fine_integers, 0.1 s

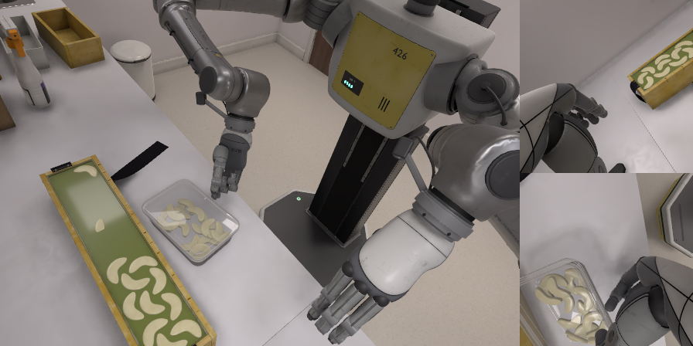R 589 -5 67, 73 59 -34, -27 -21 -94, 14, tips 16 30 122, 18 72 124, 7 47 80, -11 43 71. L 595 318 208, 0 0 -100, -100 0 0, 104, tips 9 10 133, 25 -112 135, 7 -113 135, -11 -113 131. Camera 856 344 632, -51 -45 -74, -76 63 14
58949,-463,6715,-17695,8547,-5958,1363,1622,2963,12234,1786,7199,12385,655,4694,8011,-1090,4316,7103,59481,31828,20782,22198,-22188,-18,10370,877,991,13309,2491,-11245,13485,653,-11257,13531,-1132,-11316,13132

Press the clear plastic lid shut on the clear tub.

59473,-403,6711,-17676,8528,-5976,1338,1682,2947,12238,1784,7174,12376,652,4710,8038,-1092,4315,7113,59487,31836,20800,22202,-22194,-8,10370,877,991,13309,2491,-11245,13485,653,-11257,13531,-1132,-11315,13132
